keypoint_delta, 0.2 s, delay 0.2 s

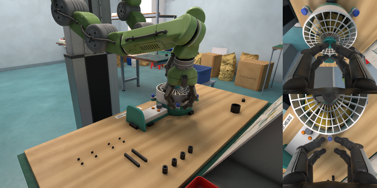R 130 266 581, 1 97 26, 100 0 -5, 22, tips 18 -19 147, 18 19 146, -18 19 146, -18 -19 146. L 131 210 686, -31 91 -28, 67 0 -74, 3, tips 18 9 146, 18 -10 146, -18 -10 146, -18 10 147. Base. Camera 351, -1 37 93, 100 2 0

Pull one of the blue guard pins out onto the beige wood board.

R501503499496500501505500501t500500499i500500500m500500500r500500500 L501506500501499497495499504t500504501i500499502m500500500r500500500 B500500500
